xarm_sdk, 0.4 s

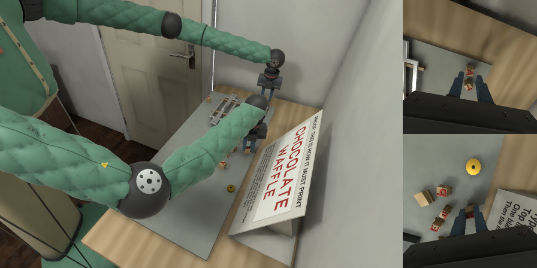R 864 117 40, 0 -1 -100, 100 -1 0, 19. L 987 448 70, 0 0 -100, 95 -32 1, 28. Base. Camera 697 -542 709, -3 74 -67, 100 5 1
right.set_servo_cartesian([863.6, 116.6, 39.7, -179.9, 0.3, 89.4])
right.set_gripper_position(146)
left.set_servo_cartesian([987.1, 448.3, 69.8, 179.7, 0.0, 71.3])
left.set_gripper_position(216)
base.move(0.0, 0.0, 0.0)

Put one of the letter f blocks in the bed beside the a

right.set_servo_cartesian([845.0, 108.4, 87.0, -180.4, 0.4, 87.3])
right.set_gripper_position(100)
left.set_servo_cartesian([986.6, 448.5, 70.4, 179.7, 0.0, 71.3])
